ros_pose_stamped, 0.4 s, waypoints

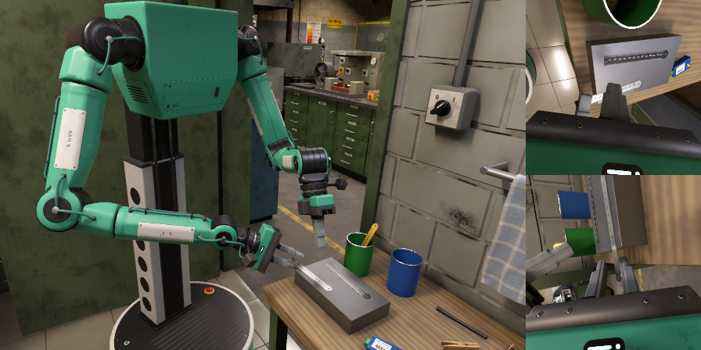R 537 -13 44, 65 64 -41, -12 -45 -89, 20. L 583 18 103, 36 -21 -91, 79 -45 42, 0. Base. Camera 973 -672 578, -61 71 -35, 75 66 3
right_pose: {position: {x: 0.5371, y: -0.0130, z: 0.0444}, orientation: {x: -0.808, y: 0.230, z: -0.266, w: 0.473}}
right_gripper: {position: 0.0196}
left_pose: {position: {x: 0.5834, y: 0.0184, z: 0.1026}, orientation: {x: 0.846, y: 0.489, z: 0.106, w: 0.186}}
left_gripper: {position: 0.0000}
base: {forward: 0.0000, left: 0.0000, turn_left: 0.000}

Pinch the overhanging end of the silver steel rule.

right_pose: {position: {x: 0.5389, y: -0.0106, z: 0.0438}, orientation: {x: -0.808, y: 0.230, z: -0.265, w: 0.473}}
right_gripper: {position: 0.0002}
left_pose: {position: {x: 0.5300, y: 0.0962, z: 0.1295}, orientation: {x: 0.822, y: 0.520, z: 0.122, w: 0.197}}
left_gripper: {position: 0.0439}
base: {forward: 0.0001, left: -0.0006, turn_left: 0.001}
